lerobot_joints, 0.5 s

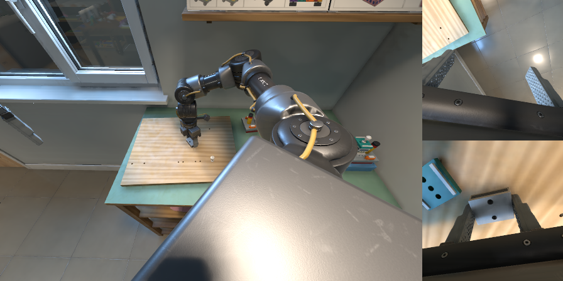R joints 80 52 -104 93 -69 -7 56, 493 -409 34, 0 0 -100, -96 28 0, 55. L joints 147 -5 -143 93 -27 54 -169, 518 57 411, 0 0 -100, 0 100 0, 110. Torso joints 831. Base. Head -52 50. Camera 98 -61 662, 39 -50 -77, -79 -62 0
{"right_j1.pos": 80.2, "right_j2.pos": 52.4, "right_j3.pos": -103.6, "right_j4.pos": 93.2, "right_j5.pos": -68.8, "right_j6.pos": -7.0, "right_j7.pos": 56.4, "right_grip.pos": 50, "left_j1.pos": 147.2, "left_j2.pos": -4.8, "left_j3.pos": -143.3, "left_j4.pos": 92.8, "left_j5.pos": -27.4, "left_j6.pos": 54.5, "left_j7.pos": -168.8, "left_grip.pos": 100, "t1.pos": 831.4, "forward.pos": 0.0, "left.pos": 0.0, "turn_left.pos": 0.0, "pan.pos": -52.0, "tilt.pos": 50.3}

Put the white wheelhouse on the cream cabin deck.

{"right_j1.pos": 83.1, "right_j2.pos": 54.5, "right_j3.pos": -102.4, "right_j4.pos": 96.3, "right_j5.pos": -72.3, "right_j6.pos": -5.8, "right_j7.pos": 57.9, "right_grip.pos": 45, "left_j1.pos": 147.3, "left_j2.pos": -4.7, "left_j3.pos": -143.2, "left_j4.pos": 92.9, "left_j5.pos": -27.4, "left_j6.pos": 54.4, "left_j7.pos": -168.8, "left_grip.pos": 100, "t1.pos": 831.4, "forward.pos": 0.0, "left.pos": 0.0, "turn_left.pos": 0.0, "pan.pos": -52.0, "tilt.pos": 50.3}
